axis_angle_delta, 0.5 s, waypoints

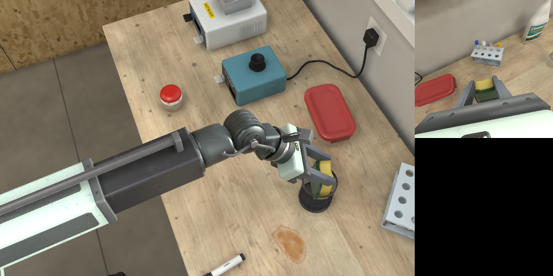R 32 -851 156, -22 -67 -71, -95 31 1, 47. Camera -337 -502 1077, 51 -12 -85, -35 -94 -7

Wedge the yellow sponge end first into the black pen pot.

position: 0.0 0.1 -3.7; rotation: -0.96 0.29 -0.03 1.0; gripper: 4.6
